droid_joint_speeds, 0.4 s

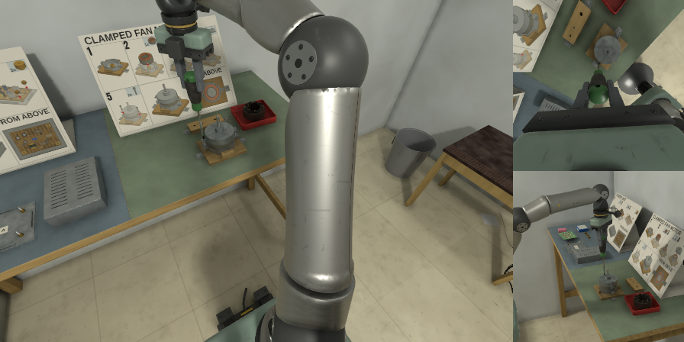R joints 36 28 53 70 -22 92 -119, 569 -27 233, 0 1 -100, -75 -66 -1, 31. Torso joints 330. Base. Camera 2 112 540, 59 -33 -74, -48 -88 0

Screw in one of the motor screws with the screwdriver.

[-0.20, -0.09, -0.38, 0.02, 0.17, -0.07, 1.48, 0.79, 0.000, 0.000, 0.000, 0.000]
